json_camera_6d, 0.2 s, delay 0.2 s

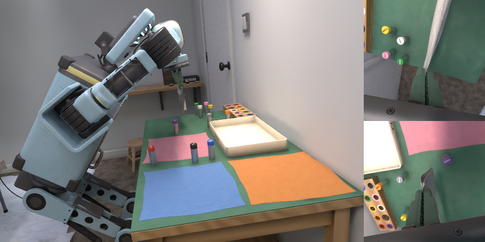R -3 -154 1141, 27 92 29, -96 29 -3, 2. L -25 -207 1339, 27 92 28, -96 29 -2, 2. Base. Camera 1178, -11 -96 -27
{"right": {"position": [-0.003, -0.154, 1.141], "rotation": [0.106, 0.267, -0.958, -0.956, 0.291, -0.025], "gripper": 0.002}, "left": {"position": [-0.025, -0.207, 1.339], "rotation": [0.101, 0.267, -0.958, -0.958, 0.287, -0.021], "gripper": 0.002}, "base": [0.000, 0.000, 0.000]}

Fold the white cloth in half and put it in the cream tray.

{"right": {"position": [0.024, -0.147, 1.084], "rotation": [0.106, 0.264, -0.959, -0.936, 0.351, -0.007], "gripper": 0.002}, "left": {"position": [0.005, -0.202, 1.283], "rotation": [0.102, 0.268, -0.958, -0.934, 0.356, 0.000], "gripper": 0.002}, "base": [0.000, 0.000, 0.000]}
